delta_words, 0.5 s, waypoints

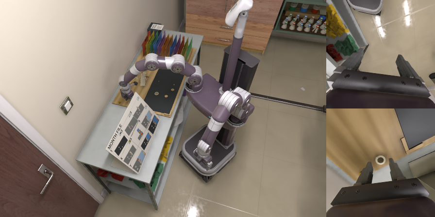R -352 1428 1109, 0 100 0, 78 0 -63, 47. L 149 1368 566, 0 100 0, 65 0 -76, 94. Base. Camera 1482, -5 81 58, 100 6 0

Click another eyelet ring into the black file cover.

R down 29 tipaway 0 L right 0 tipaway 0 B500500500
